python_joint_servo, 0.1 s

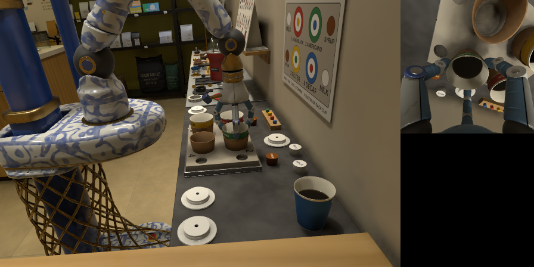R joints 3 29 -4 120 3 32 -95, 453 -41 97, 0 0 -100, 6 100 0, 72, tips 0 -43 146, 38 22 146, -39 23 146. Torso joints 529. Base. Camera 369 -808 453, -3 90 -43, 100 -1 -9
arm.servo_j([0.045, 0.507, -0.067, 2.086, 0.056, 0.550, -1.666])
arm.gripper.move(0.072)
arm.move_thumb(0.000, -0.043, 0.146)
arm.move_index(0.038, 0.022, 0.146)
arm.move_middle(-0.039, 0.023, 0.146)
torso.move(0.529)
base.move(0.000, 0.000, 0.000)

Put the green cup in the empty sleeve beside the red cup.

arm.servo_j([0.047, 0.507, -0.066, 2.086, 0.057, 0.550, -1.667])
arm.gripper.move(0.073)
arm.move_thumb(0.000, -0.045, 0.146)
arm.move_index(0.038, 0.022, 0.147)
arm.move_middle(-0.040, 0.023, 0.146)
